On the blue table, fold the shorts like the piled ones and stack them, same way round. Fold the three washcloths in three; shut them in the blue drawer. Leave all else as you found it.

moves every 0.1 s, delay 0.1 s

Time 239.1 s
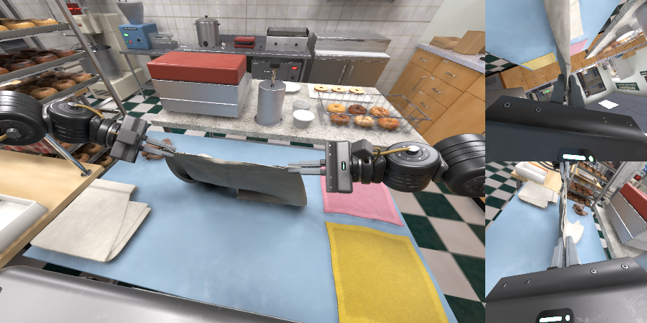C546 R531577320413538532506445583003e647534272 L454576333587548507524445580009e351542278 E509546

R501499503 L501499504 B496500500
R501499505 L501499505 B495500500
R501500506 L501500506 B494500500
R501500508 L501500507 B493500500
R501500508 L501499508 B492500500
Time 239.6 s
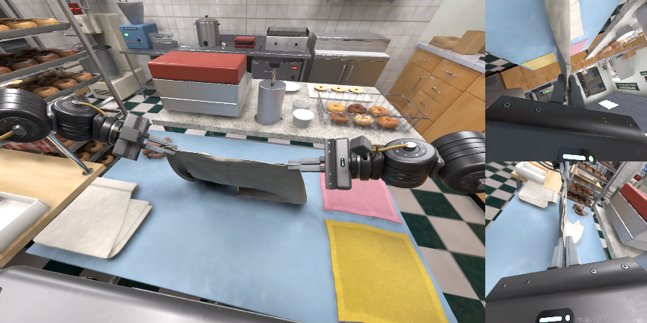C546 R532576322413538532506445583003e647534273 L454576336587548507524445580009e351541280 E509546

R502499509 L501499509 B491500500
R502499509 L501499510 B490500500
R502499510 L502500511 B490500500
R502500511 L502500511 B489500500
R503500513 L502500512 B488500500
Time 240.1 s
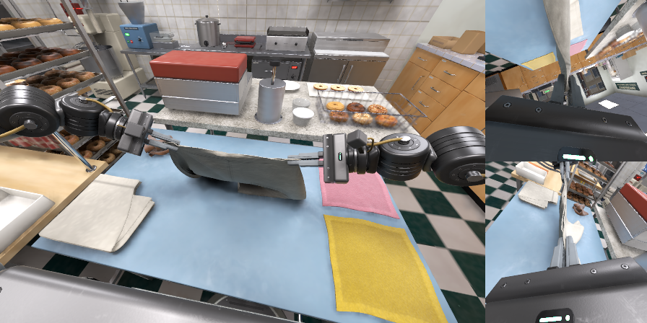C546 R532576327413537532506445583003e646535274 L455576341587548507524445580009e354539284 E509546

R503500513e495497505 L502499513 B488500500
R502499513 L502499513 B487500500
R502499514 L502499515 B486500500
R503500516 L501500515 B486500500
R503500515 L502499515 B485500500
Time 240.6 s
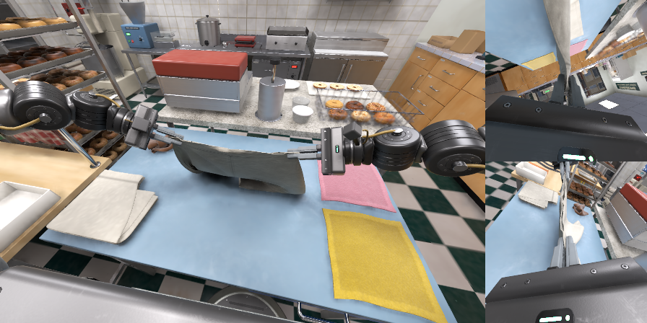C546 R533576334413538532506445583003e644534276 L456576348587548507524445580009e356537289 E509546

R503500516 L503500516 B485500500
R503499516 L503499517e509492512 B484500500
R503499517 L502499517 B484500500
R503500518 L502499518 B483500500
R503500518 L502500518 B483500500
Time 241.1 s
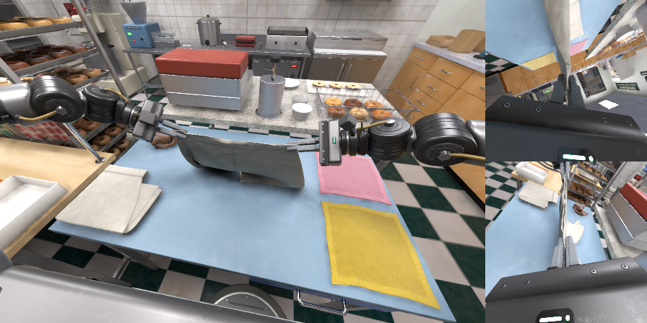C546 R535576343413537532506445583003e642534280 L457576357587548507524445580009e361534295 E509546

R503500518 L503500518 B483500500
R503499519 L503500518 B482500500
R503499519 L503500518 B482500500
R503499518 L502499519 B482500500
R503500518 L503499519 B482500500
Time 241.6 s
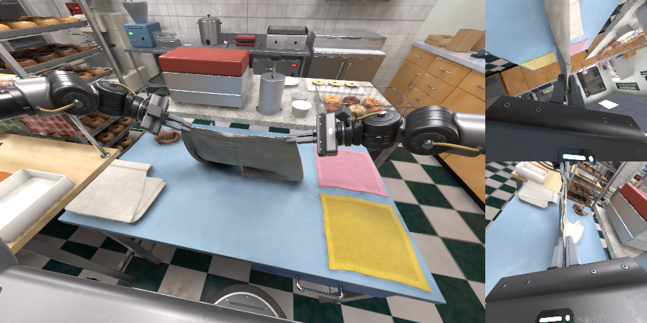C546 R536576352413538532506445583003e639535284 L459576366587548507524445580009e366533302 E509546

R503500519e492498509 L503499519 B482500500
R503500520 L503500519 B482500500
R503499519 L502500519 B482500500
R504500518 L503500519 B482500500
R503500518 L503499519 B482500500
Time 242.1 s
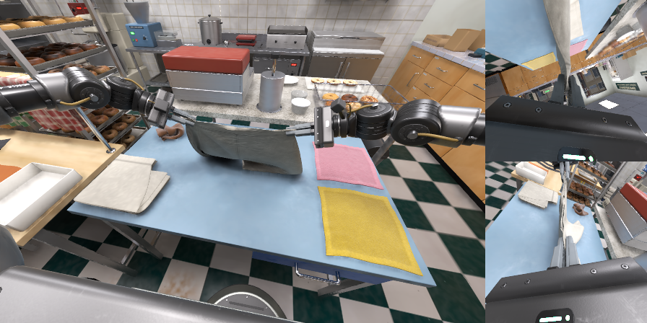C546 R537576360413538532506445583003e636535287 L460576374587548507524445580009e371533307 E509546

R503499519 L503499518 B482500500
R503499519 L502500519 B482500500
R503499518 L503500518 B483500500
R503500517 L503500518 B483500500
R503500518 L503499518 B483500500
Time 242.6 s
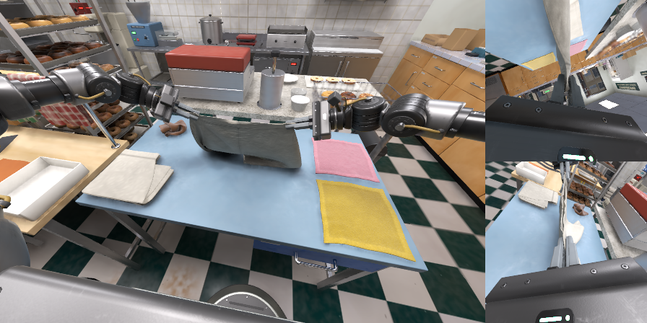C546 R539576369413538532506445583003e632536292 L461577383587548507524445580009e377533313 E509546

R503500517 L502499517 B484500500
R503499516 L502499516 B485500500
R503499516 L502500516 B485500500
R503500516 L502500516 B485500500
R503500515 L502500514 B486500500
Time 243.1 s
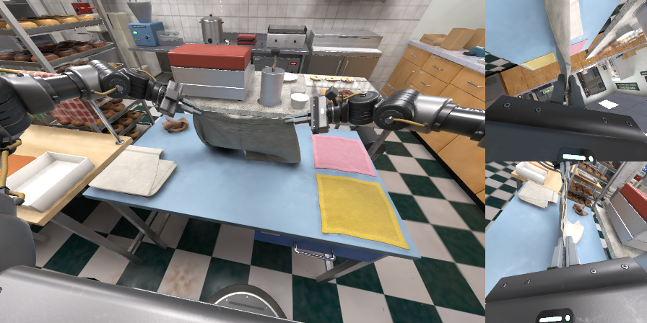C546 R540576378413537532506445583003e628537297 L463576392587548507524445580009e384534319 E509546

R502500514 L502499513 B487500500
R502500513 L502500514 B487500500
R502499513 L502499513 B488500500
R502499511 L502500512 B489500500
R502499511 L502499511 B490500500
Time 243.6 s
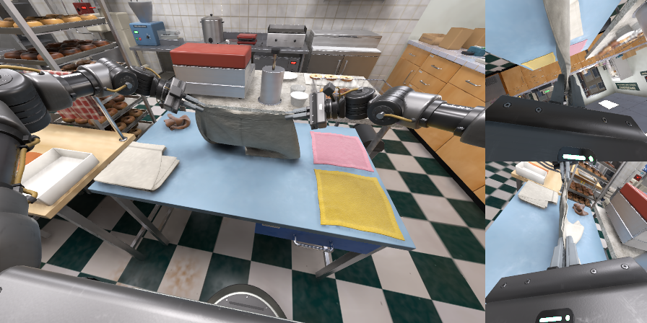C546 R541576384413537532506445583003e624538300 L463576398587548507524445580009e390535323 E509546

R502500510 L502500510 B490500500
R502500510 L501500509 B490500500
R502500508 L501500508 B491500500
R501500507 L501499508 B493500500
R501500507 L501499507 B494500500
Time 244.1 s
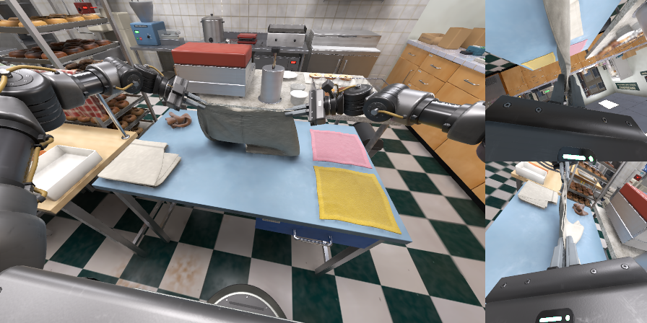C546 R541576389413537532506445583003e621540302 L464576403587548507524445580009e395536326 E509546

R501500506 L501500506 B495500500
R502499505 L501501505 B495500500
R501499503 L500500503 B496500500
R501499502 L500499502 B497500500
R500499502
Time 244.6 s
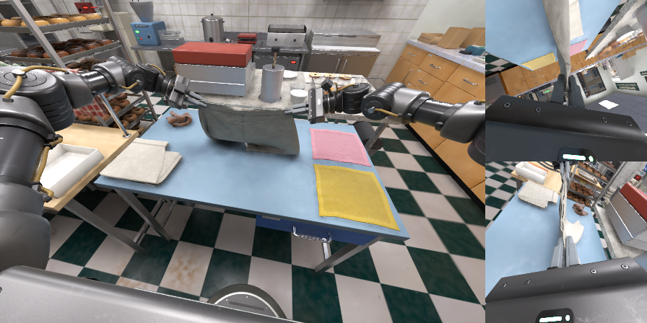C546 R542577392413537532506445583003e619540304 L464577405587548507524445580009e397536328 E509546

L500500502
L500500501
hold
hold
L500499499
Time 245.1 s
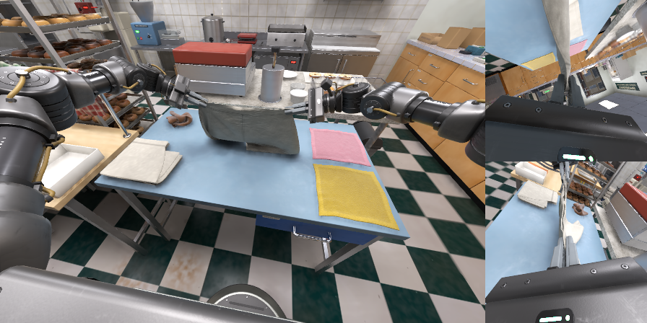C546 R542576392413537532507445583003e619540304 L465577406587548507524445580009e398536328 E509546

hold
hold
hold
hold
R499504493501500499500 L499505492502500501500
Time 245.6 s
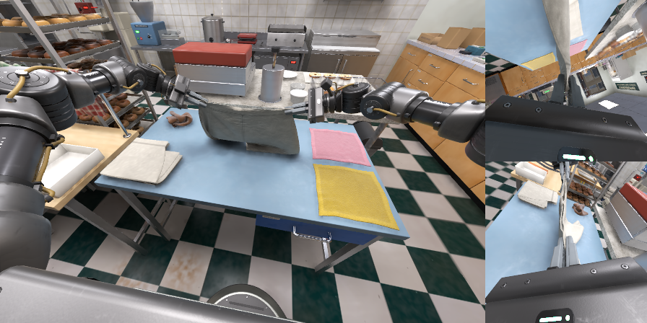C546 R542576392413537532506445583003e619540304 L465577406587548507524445580009e398537328 E509546

R498510486502499498500 L497510486503500502500
R497514481503499497500 L496513481504501502500
R497514481504499496500 L496513481504501502500
R497514481504499496500 L496514481504501502500
R498514482504499496500 L496515482504501502500
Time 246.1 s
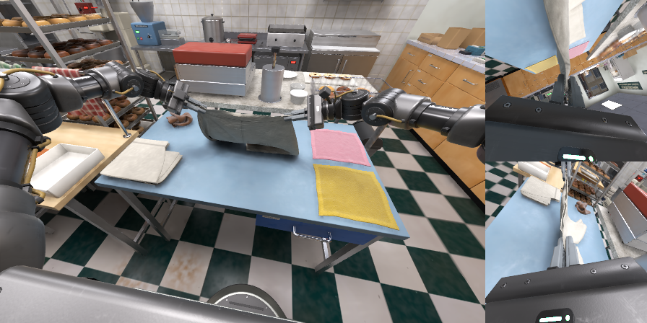C546 R540582385414540533503441581003e623540301 L464582399586550510526441577009e389537323 E509546

R498515481503499496500 L496514482505501502500
R498514481503500496500 L497513482505500502500
R497514481503500496500 L496513481504500502500
R497514481503499496500 L497514481504501502500
R497514482503499497500 L496514481504501502500
